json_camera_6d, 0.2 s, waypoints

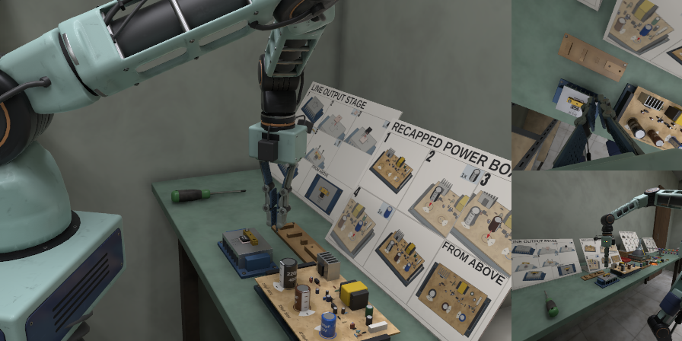R 41 89 999, 0 94 33, 88 16 -45, 8. Base. Camera 522, 1 -94 -34
{"arm": {"position": [0.041, 0.089, 0.999], "rotation": [0.473, -0.294, 0.831, 0.881, 0.157, -0.446], "gripper": 0.008}, "base": [0.000, 0.000, 0.000]}

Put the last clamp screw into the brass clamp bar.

{"arm": {"position": [0.009, 0.092, 1.000], "rotation": [0.296, -0.317, 0.901, 0.955, 0.106, -0.276], "gripper": 0.000}, "base": [0.000, 0.000, 0.000]}
